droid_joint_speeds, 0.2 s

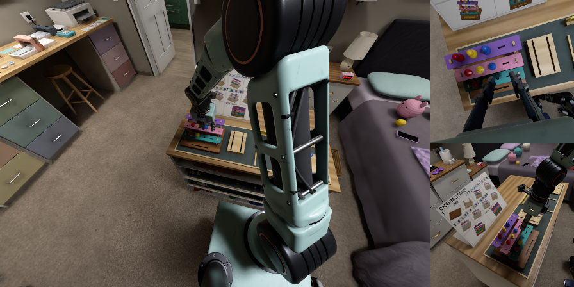R joints -40 30 2 110 -23 30 61, 454 303 161, 28 0 -96, 0 -100 0, 40. Torso joints 406. Base. Camera -11 152 730, 54 13 -83, 23 -97 0

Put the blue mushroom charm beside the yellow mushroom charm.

[0.56, -0.28, 0.09, 0.39, 0.15, -0.12, -0.58, 0.71, 0.000, 0.000, 0.000, 0.00]
